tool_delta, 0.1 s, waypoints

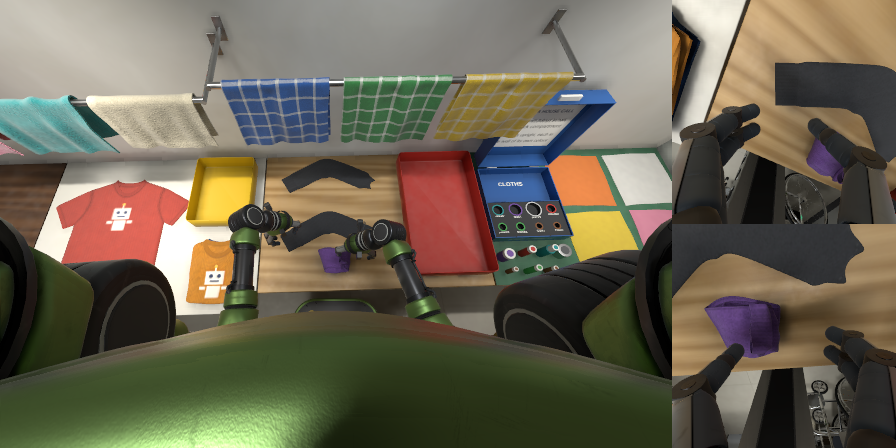R 66 915 242, -4 100 0, 100 4 0, 89, tips 0 -54 146, 12 53 147, -12 52 147. L -180 894 302, 0 100 0, 88 0 47, 53, tips 0 36 146, 12 -34 147, -12 -34 146. Base. Head 0 69. Camera 1015, 0 93 36, 100 0 0

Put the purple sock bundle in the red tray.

R500460512501500500516t500491500i500509500m500510500 L499500500500500501501t500500500i500500500m500500500 B500500500 E501499
